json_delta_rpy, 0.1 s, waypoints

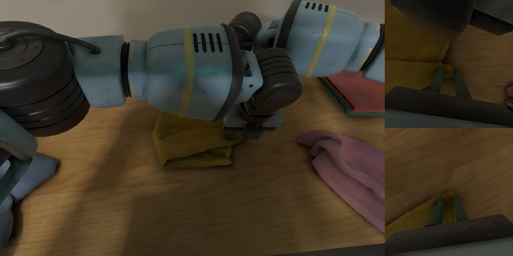R 583 -134 15, 0 1 -100, -17 -99 -1, 24. L 480 -148 20, 21 -1 -98, -8 -100 -1, 27. Base. Head -5 52. Camera 220 -6 397, 61 -5 -79, -9 -100 0

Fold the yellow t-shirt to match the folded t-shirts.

{"right": {"position": {"x": 1.4, "y": 3.0, "z": -2.0}, "rotation": {"roll": -0.1, "pitch": 0.1, "yaw": -0.1}, "grip": 0.13}, "left": {"position": {"x": 0.4, "y": 4.0, "z": -2.0}, "rotation": {"roll": -0.2, "pitch": 0.0, "yaw": -0.1}, "grip": 0.15}, "base": {"forward": 0.0, "left": -0.3, "turn_left": 0.0}, "head": {"pan": -0.6, "tilt": -0.1}}
